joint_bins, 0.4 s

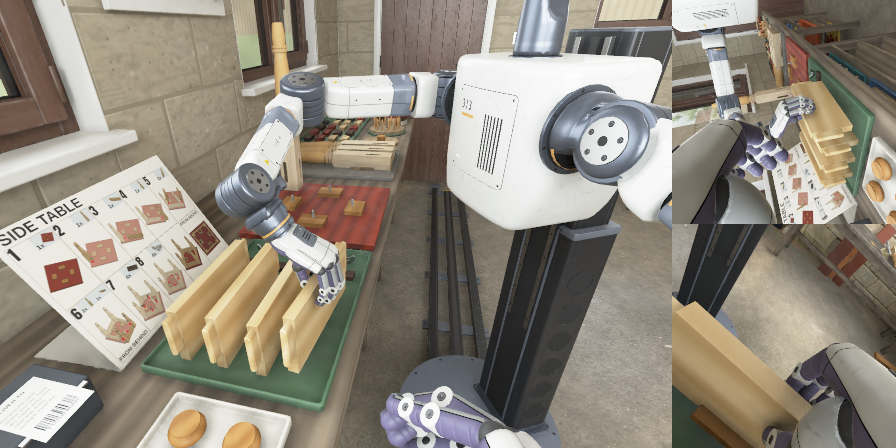R joints 92 8 -108 76 -45 77 80, 450 53 873, 0 0 -100, -91 41 0, 15, tips 16 32 124, 20 62 125, 4 60 125, -13 58 121, -28 58 109. L joints 13 74 5 77 139 -98 -145, 471 464 1021, 67 -53 -53, 59 81 -7, 73, tips 15 -3 125, 21 -91 126, 4 -91 126, -12 -91 122, -27 -91 109. Torso joints 647. Base. Camera 524 562 1284, -19 -86 -47, -97 23 -3

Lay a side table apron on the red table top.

131 129 130 129 130 130 130 1 128 128 128 128 127 127 128 128 128 128 128 128 128 128 128 128 128 128 128 128 128 128 192 128 128 128 128 128 128 128 128 128 128 128 128 128 128 128 128 128 128 128
